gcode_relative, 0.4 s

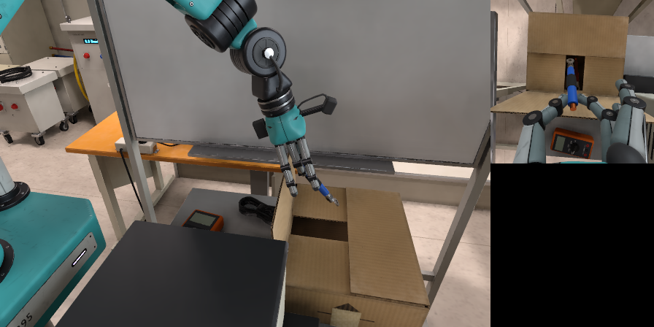R 485 331 933, 36 4 -93, 12 -99 0, 8, tips 0 -12 121, 19 65 122, 0 11 122, -19 66 122. Camera 509 -192 1270, -21 82 -53, 97 23 -4

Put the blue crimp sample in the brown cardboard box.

G91 G1 X20.6 Y1.1 Z-50.0 A-0.3 B2.6 C-0.1 S0.0
M100 (thumb) 0.0 -1.5 0.3
M100 (middle) 0.0 2.0 1.1
